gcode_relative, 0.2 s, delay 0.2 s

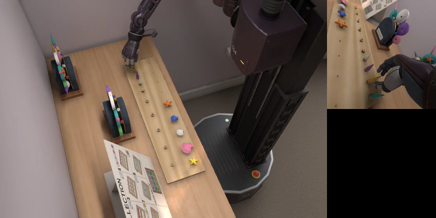R 436 -322 76, 1 0 -100, 71 71 0, 22, tips 12 22 104, 20 57 105, 5 56 105, -8 34 56, -18 33 50. Base. Camera 641 646 1215, -18 -51 -84, -94 34 0

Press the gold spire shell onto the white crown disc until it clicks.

G91 G1 X0.9 Y0.0 Z-13.7 A0.0 B0.0 C0.0 S22.2
